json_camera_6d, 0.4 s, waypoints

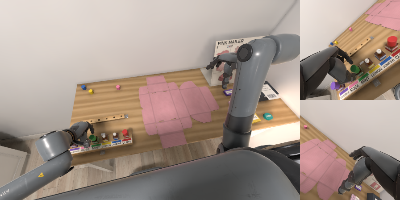R 291 -105 541, 0 56 83, -21 -81 54, 96, tips 17 -13 122, 29 106 123, 6 107 125, -18 107 121. L -295 177 610, 3 62 78, 11 77 -62, 18, tips 17 -23 123, 26 -70 125, 6 -44 75, -13 -40 67. Base. Camera 712, 0 -55 -83
{"right": {"position": [0.291, -0.105, 0.541], "rotation": [-0.977, 0.177, -0.119, -0.213, -0.812, 0.543], "gripper": 0.096, "thumb": [0.017, -0.013, 0.122], "index": [0.029, 0.106, 0.123], "middle": [0.006, 0.107, 0.125], "ring": [-0.018, 0.107, 0.121]}, "left": {"position": [-0.295, 0.177, 0.610], "rotation": [0.993, -0.105, 0.052, 0.114, 0.775, -0.622], "gripper": 0.018, "thumb": [0.017, -0.023, 0.123], "index": [0.026, -0.070, 0.125], "middle": [0.006, -0.044, 0.075], "ring": [-0.013, -0.040, 0.067]}, "base": [0.000, 0.000, 0.000]}

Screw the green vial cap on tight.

{"right": {"position": [0.291, -0.105, 0.541], "rotation": [-0.977, 0.177, -0.118, -0.213, -0.813, 0.542], "gripper": 0.096, "thumb": [0.017, -0.013, 0.122], "index": [0.029, 0.106, 0.124], "middle": [0.006, 0.107, 0.125], "ring": [-0.018, 0.107, 0.121]}, "left": {"position": [-0.293, 0.184, 0.616], "rotation": [0.523, -0.711, 0.470, 0.848, 0.381, -0.367], "gripper": 0.018, "thumb": [0.017, -0.023, 0.123], "index": [0.025, -0.070, 0.125], "middle": [0.006, -0.044, 0.075], "ring": [-0.013, -0.040, 0.066]}, "base": [0.000, 0.000, 0.000]}
